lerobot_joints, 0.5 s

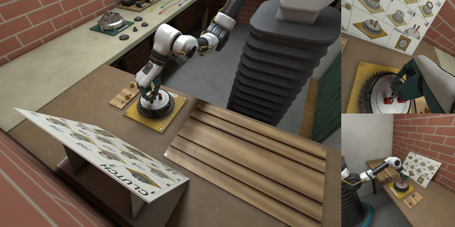R joints 24 15 90 1 -80 23, 556 -359 85, 0 1 -100, 91 -41 0, 0, tips 20 42 120, 17 56 123, 7 45 63, -10 43 56, -22 42 51. Torso joints 424. Base. Camera 917 -18 558, -53 -38 -76, -52 85 -6
{"j1.pos": 24.0, "j2.pos": 14.8, "j3.pos": 90.5, "j4.pos": 0.9, "j5.pos": -79.7, "j6.pos": 22.8, "grip.pos": 0, "thumb_x.pos": 20.0, "thumb_y.pos": 41.9, "thumb_z.pos": 120.4, "index_x.pos": 16.7, "index_y.pos": 55.8, "index_z.pos": 122.9, "middle_x.pos": 6.6, "middle_y.pos": 44.6, "middle_z.pos": 62.9, "ring_x.pos": -10.4, "ring_y.pos": 43.1, "ring_z.pos": 55.7, "little_x.pos": -22.0, "little_y.pos": 41.9, "little_z.pos": 51.1, "t1.pos": 424.3, "forward.pos": 0.0, "left.pos": 0.0, "turn_left.pos": 0.0}

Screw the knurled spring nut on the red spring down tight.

{"j1.pos": 22.8, "j2.pos": 18.3, "j3.pos": 92.3, "j4.pos": 9.7, "j5.pos": -78.5, "j6.pos": 14.1, "grip.pos": 0, "thumb_x.pos": 17.0, "thumb_y.pos": 49.9, "thumb_z.pos": 118.5, "index_x.pos": 18.7, "index_y.pos": 44.8, "index_z.pos": 118.9, "middle_x.pos": 6.6, "middle_y.pos": 44.4, "middle_z.pos": 63.1, "ring_x.pos": -10.8, "ring_y.pos": 43.7, "ring_z.pos": 55.4, "little_x.pos": -21.4, "little_y.pos": 41.1, "little_z.pos": 51.4, "t1.pos": 424.3, "forward.pos": -0.1, "left.pos": -0.1, "turn_left.pos": 0.0}
